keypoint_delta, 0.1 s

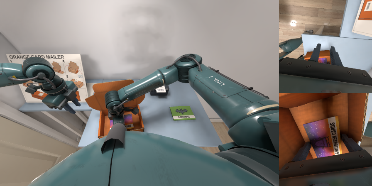R -100 498 221, 0 100 2, 20 2 -98, 98. L -303 373 237, 0 100 -1, 14 1 99, 30. Base. Head -11 49. Camera 515, 0 75 66, 100 0 0

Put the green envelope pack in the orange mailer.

R500497500 L500500500500500500500500500 B500500500 E499500
